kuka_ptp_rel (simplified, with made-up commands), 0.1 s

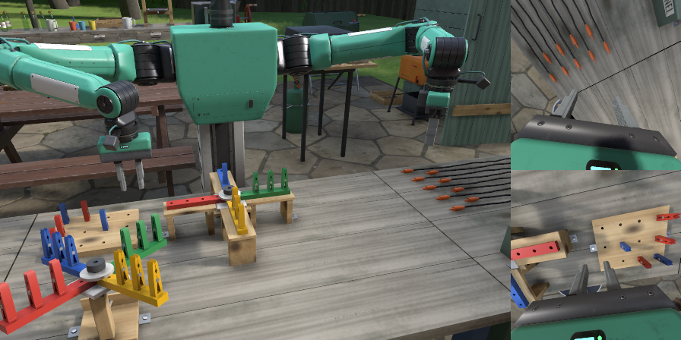R joints 111 62 -113 120 -84 81 56, 490 -302 129, 0 0 -100, 0 -100 0, 29. L joints 116 71 -111 101 -81 92 -99, 544 459 194, 0 0 -100, 78 -63 0, 68. Torso joints 570. Base. Camera 1353 -202 566, -87 21 -44, 24 97 -1

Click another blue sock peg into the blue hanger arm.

R: PTP_REL {A1 -0.53, A2 2.23, A3 -0.12, A4 -1.07, A5 -0.80, A6 0.20, A7 -3.05}
